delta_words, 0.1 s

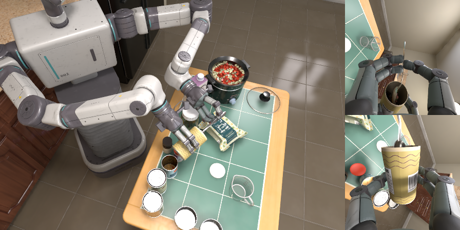R 61 733 353, 56 73 -40, 39 -65 -65, 55, tips 0 -37 145, 12 35 146, -12 34 146. L 173 722 443, 66 20 -73, 20 -98 -8, 0, tips 0 9 129, 12 -5 129, -12 -5 129. Camera 999, 1 84 54, 100 -1 0

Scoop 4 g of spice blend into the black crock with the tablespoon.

R down 2 tipaway 2 tipright 2 close 15t500520495i500483497m500483497 L right 13 up 2 away 11 tipaway 0t500480484i500515490m500520483
